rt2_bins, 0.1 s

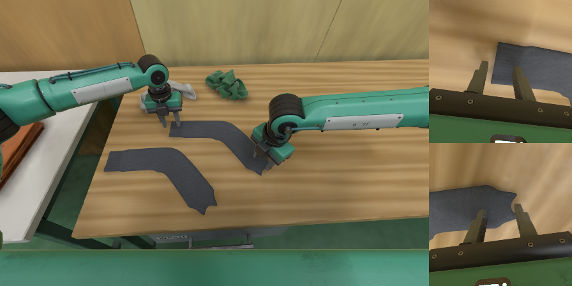R 449 -153 832, 6 3 -100, -81 -58 -7, 45. L 612 157 832, 0 -7 -100, 4 -100 7, 40. Base. Head 0 52. Camera 131 0 1333, 61 0 -79, 0 -100 0

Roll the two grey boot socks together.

0 128 128 124 128 128 128 151 128 128 124 128 128 128 163 128 128 128 128 128
